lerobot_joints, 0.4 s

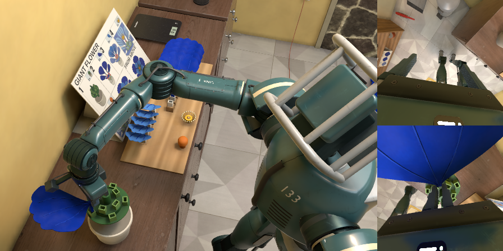R joints 95 26 -93 74 94 -90 19, 551 -139 233, -1 0 -100, 49 -87 0, 11. L joints 104 56 -90 114 -78 97 -122, 407 235 298, 0 0 -100, 0 -100 0, 110. Torso joints 441. Base. Camera 467 447 1242, -17 -61 -78, -98 21 5
{"right_j1.pos": 94.5, "right_j2.pos": 26.3, "right_j3.pos": -92.8, "right_j4.pos": 74.3, "right_j5.pos": 94.4, "right_j6.pos": -90.5, "right_j7.pos": 18.9, "right_grip.pos": 10, "left_j1.pos": 104.4, "left_j2.pos": 56.4, "left_j3.pos": -90.4, "left_j4.pos": 113.5, "left_j5.pos": -78.0, "left_j6.pos": 97.3, "left_j7.pos": -122.1, "left_grip.pos": 100, "t1.pos": 441.3, "forward.pos": 0.0, "left.pos": 0.0, "turn_left.pos": 0.0}

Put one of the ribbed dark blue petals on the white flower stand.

{"right_j1.pos": 93.6, "right_j2.pos": 26.5, "right_j3.pos": -92.9, "right_j4.pos": 74.6, "right_j5.pos": 93.7, "right_j6.pos": -89.6, "right_j7.pos": 19.0, "right_grip.pos": 8, "left_j1.pos": 104.4, "left_j2.pos": 56.4, "left_j3.pos": -90.4, "left_j4.pos": 113.5, "left_j5.pos": -78.1, "left_j6.pos": 97.3, "left_j7.pos": -122.1, "left_grip.pos": 100, "t1.pos": 441.2, "forward.pos": -0.1, "left.pos": 0.1, "turn_left.pos": 0.0}
